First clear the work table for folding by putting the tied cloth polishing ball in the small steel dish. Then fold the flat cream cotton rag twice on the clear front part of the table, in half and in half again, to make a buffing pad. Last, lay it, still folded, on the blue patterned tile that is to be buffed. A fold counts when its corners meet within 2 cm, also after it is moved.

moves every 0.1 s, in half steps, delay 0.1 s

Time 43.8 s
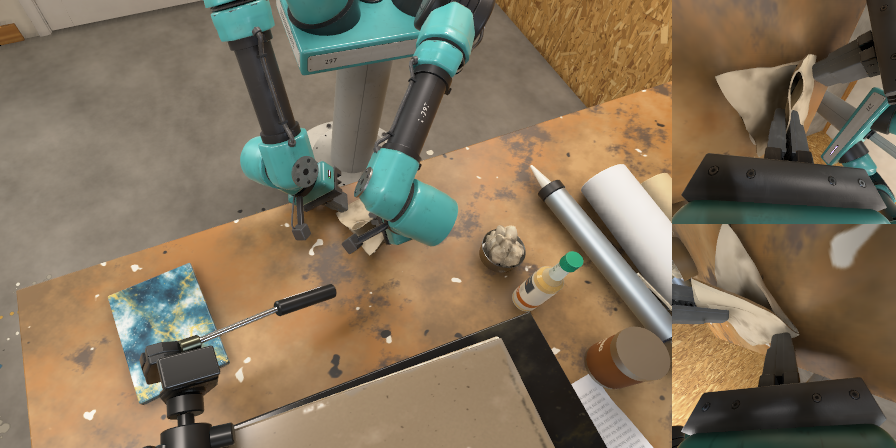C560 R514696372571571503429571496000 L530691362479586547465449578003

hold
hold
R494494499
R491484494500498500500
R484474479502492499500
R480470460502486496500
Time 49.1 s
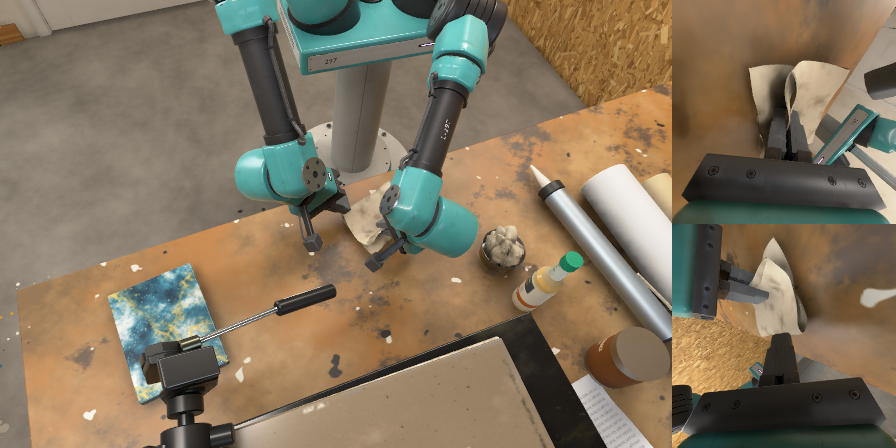C560 R516687368569570518432571482000 L534698361467582547452443566003

R554520535501500502500
R534530522
R517540512500500500500
R506538505
R504528502
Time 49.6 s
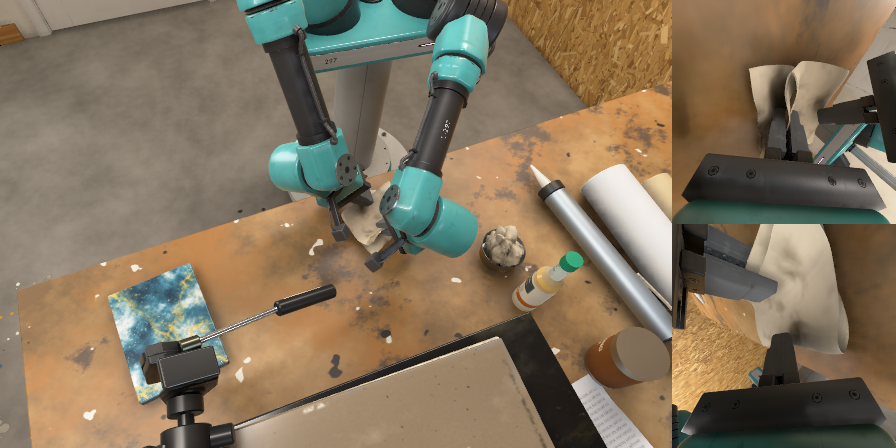C560 R526694376568571518432571482000 L534698361467582547452443566003

R501514502
hold
R502500499
R503490500
R513476510
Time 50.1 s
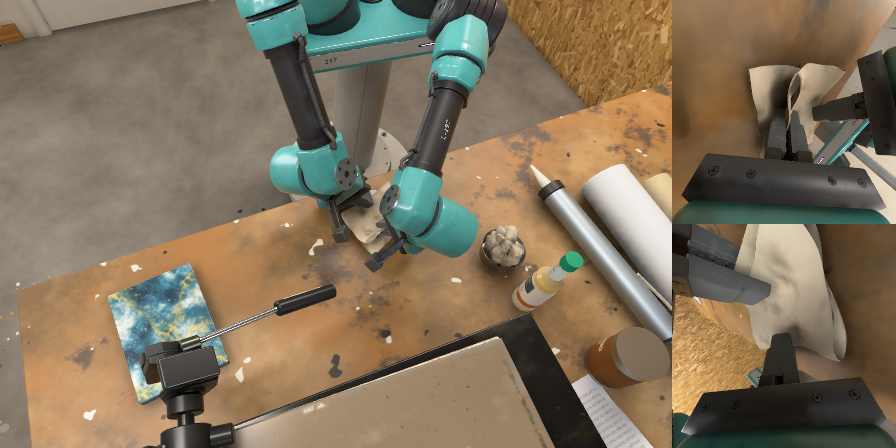C560 R526695376569571518432571482000 L534698361467582547452443566003

R524466519
R536476528
R540496533
R531516524
R513532510
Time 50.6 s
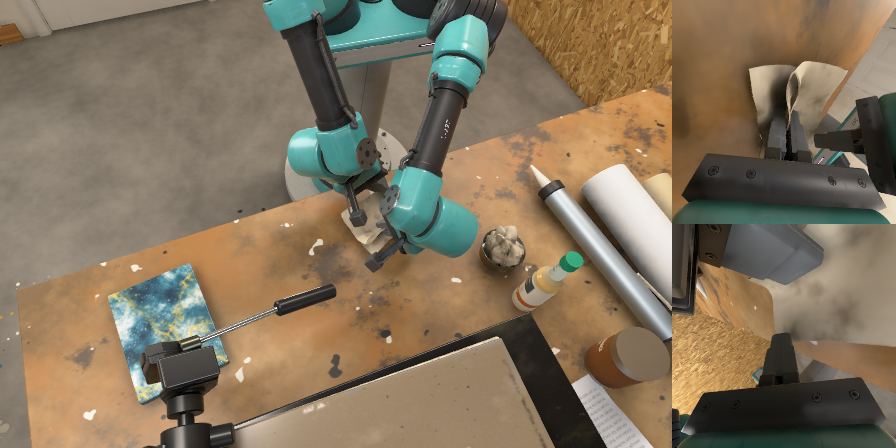C560 R534691382568571518432571482000 L534698361467582547452443566003

R504532505
R501524502
R500514500
R500510500
R500500500
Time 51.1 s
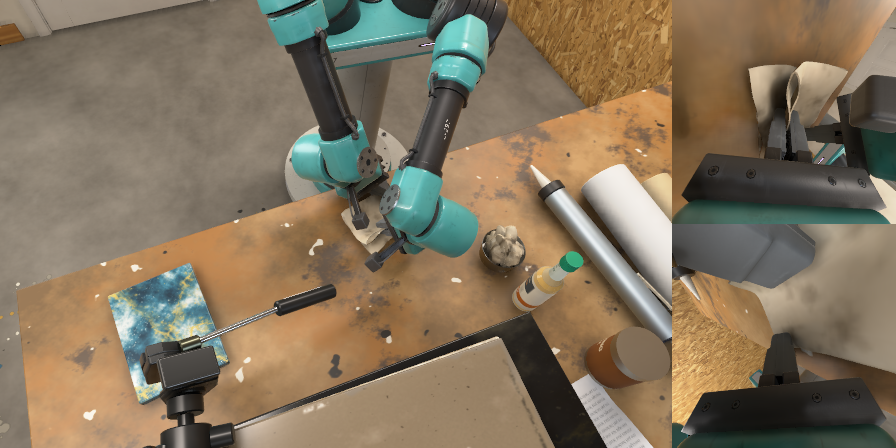C560 R535696383569570518432571482000 L534698361467582547452443566003

R498490497
R485474486
R467464473
R449474459
R435490447
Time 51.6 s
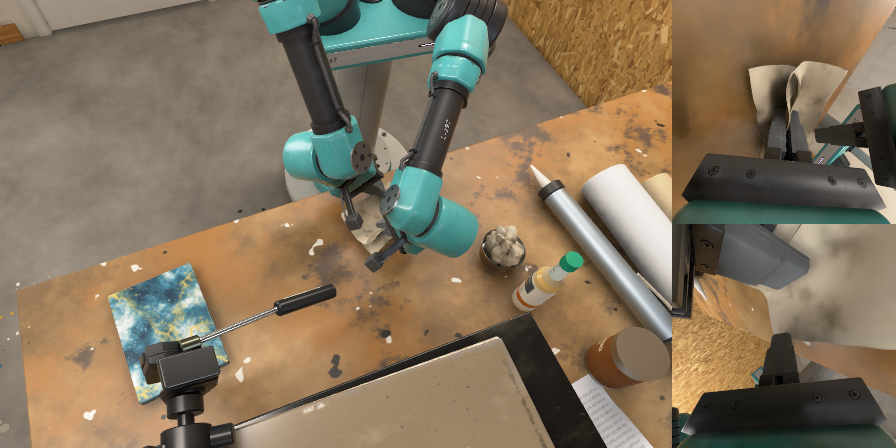C560 R530691379568571518432571482000 L534698361467582547452443566003

R440500450
R453508461
R471520474
R486532488
R495532496
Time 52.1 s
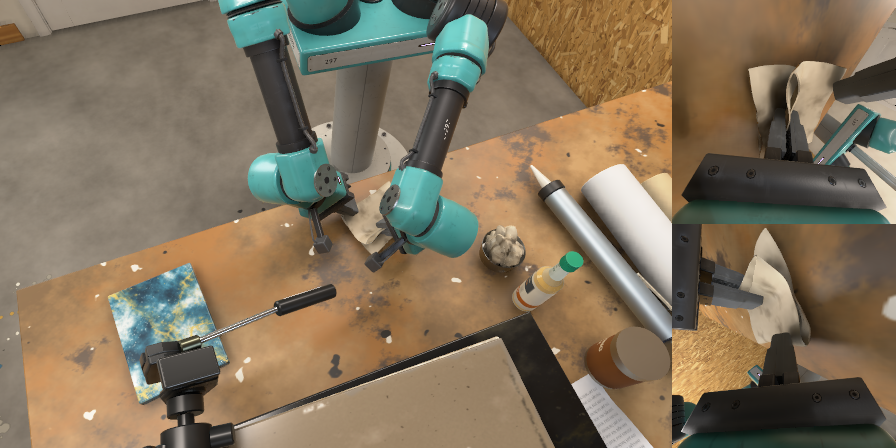C560 R518693368568571518432571482000 L534698361467582547452443566003

R499524498
R499514498
hold
R500510500
hold
L500502500500500500527
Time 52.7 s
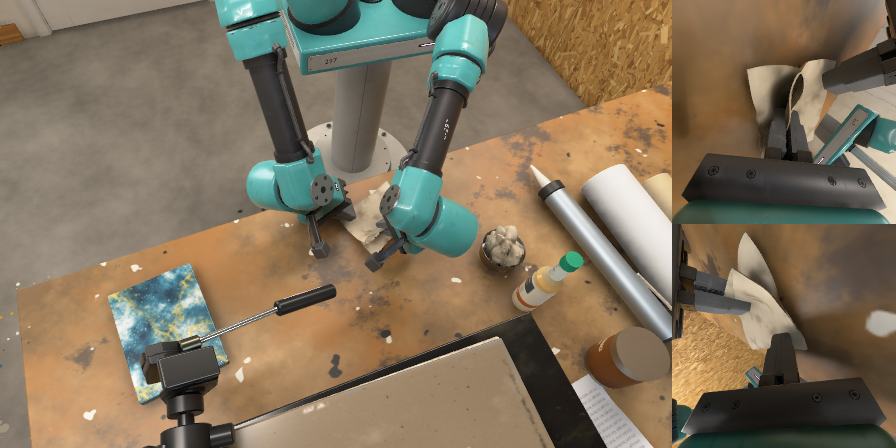C560 R517696368569570518432571482000 L534698361467582547452443566003

L500492500497500500500
L500478500495500496500
L502476499492500493500
L502482493490500493500
L505488486490500493500
